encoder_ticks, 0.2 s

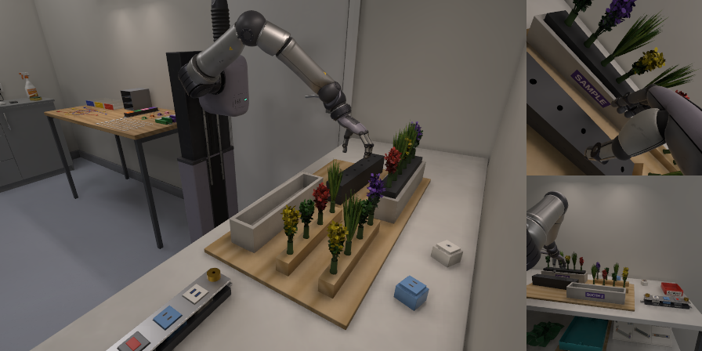R joints 126 -1 31 88 -89 -34 92, 585 13 139, 0 0 -100, 100 -8 0, 64, tips 13 5 106, 17 81 107, 3 81 106, -10 84 102. Torso joints 799. Base. Camera 900 -848 453, -57 71 -41, 79 61 -3
3481,2042,2400,3050,1039,1664,3092,64,13,5,106,17,81,107,3,81,106,-10,84,102,799,0,0,2048

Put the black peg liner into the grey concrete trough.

3404,1982,2395,2983,1003,1666,3149,73,13,-4,105,17,82,105,3,83,106,-10,84,102,800,0,0,2048
